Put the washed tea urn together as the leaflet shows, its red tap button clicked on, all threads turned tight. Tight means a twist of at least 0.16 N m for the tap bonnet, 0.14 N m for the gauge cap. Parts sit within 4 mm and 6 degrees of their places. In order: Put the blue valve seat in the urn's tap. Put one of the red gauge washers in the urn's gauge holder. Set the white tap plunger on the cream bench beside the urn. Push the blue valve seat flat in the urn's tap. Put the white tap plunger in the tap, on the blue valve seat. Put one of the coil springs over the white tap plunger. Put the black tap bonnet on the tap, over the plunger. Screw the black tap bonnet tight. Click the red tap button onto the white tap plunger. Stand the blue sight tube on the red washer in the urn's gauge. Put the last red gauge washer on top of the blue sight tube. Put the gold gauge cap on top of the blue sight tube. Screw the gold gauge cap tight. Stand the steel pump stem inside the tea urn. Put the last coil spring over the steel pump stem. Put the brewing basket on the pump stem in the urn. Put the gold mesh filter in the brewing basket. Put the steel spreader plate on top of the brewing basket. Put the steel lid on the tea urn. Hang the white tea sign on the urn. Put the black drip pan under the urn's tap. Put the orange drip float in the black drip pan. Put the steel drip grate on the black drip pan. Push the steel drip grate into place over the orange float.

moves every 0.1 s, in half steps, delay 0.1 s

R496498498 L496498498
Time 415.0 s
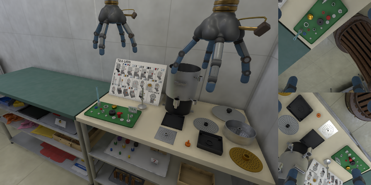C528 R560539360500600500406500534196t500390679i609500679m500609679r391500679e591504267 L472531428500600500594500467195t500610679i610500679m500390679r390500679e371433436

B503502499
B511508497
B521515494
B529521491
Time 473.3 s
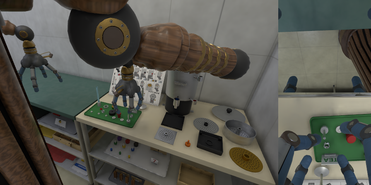C528 R489611411500600500464500593048t500480679i548500684m500548684r450500685e583534368 L349590451500600501594500533195t500610679i610500679m500390679r390500679e272476395

Ri483500497m500482497r518500497
Ri483500497m500483497r518500497
Ri483500496m500483496r517500496
Ri487500497r514500497
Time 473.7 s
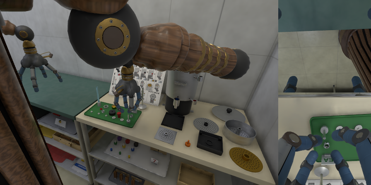C528 R489611411500600500464500593027t500480679i527500681m500527681r471500681e583534368 L349590451500600501594500533195t500610679i610500679m500390679r390500679e272476395

hold
R503500499
Rr502500499
hold
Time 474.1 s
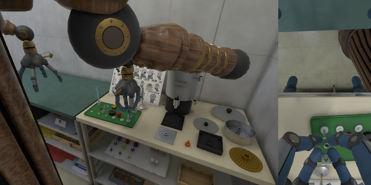C528 R489611411500600500464500593021t500480679i520500679m500520679r480500679e583534368 L349590451500600501594500533195t500610679i610500679m500390679r390500679e272476395

hold
R500520496
R501542494
R501548494
R502542496
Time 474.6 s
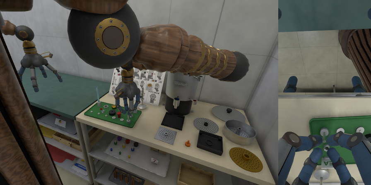C528 R489617411500600500464500593021t500480679i520500679m500520679r480500679e583538366 L349590451500600501594500533195t500610679i610500679m500390679r390500679e272476395

R502524496
hold
R501498498
hold
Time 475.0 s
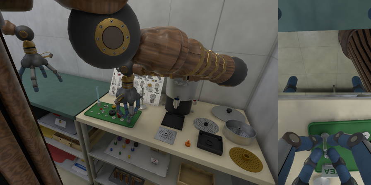C528 R489622410500600500464500593021t500480679i520500679m500520679r480500679e582540366 L349590451500600501594500533195t500610679i610500679m500390679r390500679e272476395

Rt500503500i497500500m500497500r503500500
Rt500505500i495500500m500494500r505500500
Rt500505500i495500500
Rt500506500i494500500m500494500r505500500
Rt500506500i494500500m500494500r505500500
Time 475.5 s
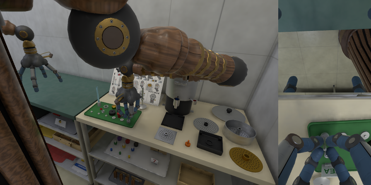C528 R489622410500600500464500593011t500485679i516500679m500516679r484500679e582540366 L349590451500600501594500533195t500610679i610500679m500390679r390500679e272476395

Rt500506500i494500500m500494500r505500500
Rt500506499i493500499m500493499r506500499
Rt500501499i493500499m500498499
Rt500506496i492500495m500490494r508500495
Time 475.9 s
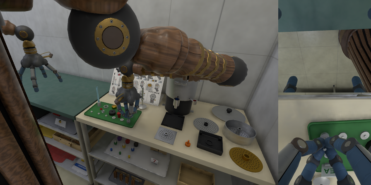C528 R489621410500600500464500593003t500490680i511500681m500512681r488500680e582540366 L349590451500600501594500533195t500610679i610500679m500390679r390500679e272476395

Rt500511493i486500490m500483489r514500490
Rt500514491i481500486m500479486r519500487
Ri482500488m500480487
Rt500513492m499480488r518500489
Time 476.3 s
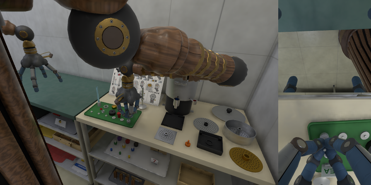C528 R489622410500600500464500593001t500490679i510500679m500511679r489500678e582540366 L349590451500600501594500533195t500610679i610500679m500390679r390500679e272476395

hold
hold
R501476498
R507452499e508472501
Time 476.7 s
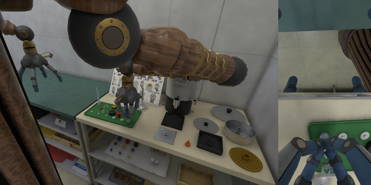C528 R489621410500600500464500593001t500491679i510500679m500511679r489500678e583539366 L349590451500600501594500533195t500610679i610500679m500390679r390500679e272476395

R525442498502500501500e519456486
R548442501503500499500
R571446502503500497500
R586452502505500498500
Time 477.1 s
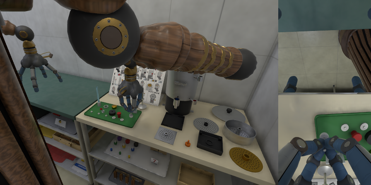C528 R496608411501600502463499593001t500491679i510500679m500511679r489500678e589529359 L349590451500600501594500533195t500610679i610500679m500390679r390500679e272476395

R591454502505500498500
R590452504505500498500
R587450505505500498500e526446424
R587450505503500497500
